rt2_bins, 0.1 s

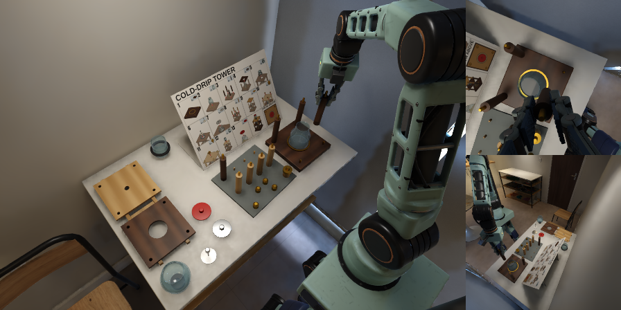R 415 -304 268, 11 -14 -98, -80 -60 0, 21. Base. Camera 79 401 914, 45 -41 -80, -67 -75 1

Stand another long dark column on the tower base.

0 123 116 114 129 130 125 235 128 128 128
